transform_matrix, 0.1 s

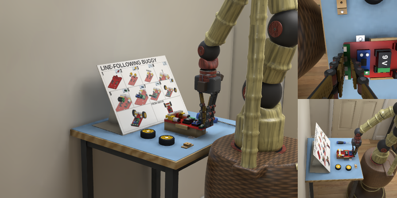R 284 -72 66, 0 0 -100, 100 -1 0, 13. Camera -536 1262 534, 62 -75 -24, -77 -64 1
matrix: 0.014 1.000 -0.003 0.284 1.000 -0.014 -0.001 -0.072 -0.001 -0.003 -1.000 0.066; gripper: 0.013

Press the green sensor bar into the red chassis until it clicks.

matrix: 0.014 1.000 -0.006 0.284 1.000 -0.014 -0.001 -0.072 -0.001 -0.006 -1.000 0.065; gripper: 0.028
